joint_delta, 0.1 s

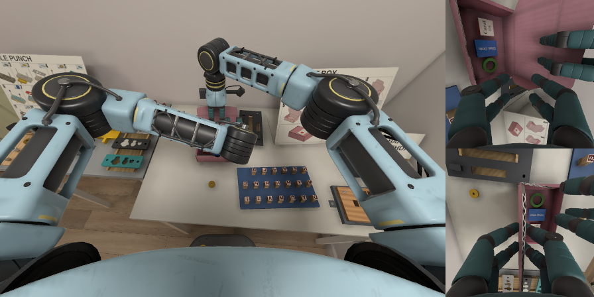R joints 91 0 -91 54 92 -90 -127, 547 20 149, -1 0 -100, -100 -1 1, 0, tips 19 -5 130, 19 6 131, -19 5 131, -19 -6 131. L joints 93 11 -104 113 42 -88 -72, 473 -36 147, 72 -1 -69, 69 0 72, 33, tips 18 26 132, 19 -23 131, -19 -24 131, -19 24 131. Torso joints 678. Base. Head 0 56. Camera 125 -2 566, 56 0 -83, 0 -100 0

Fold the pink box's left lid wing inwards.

R500499500499500500500501t500528481i500461467m500462467r500537469 L517708532608599578402498t500498499i500500500m500501500r500500500 B500500500 E500499
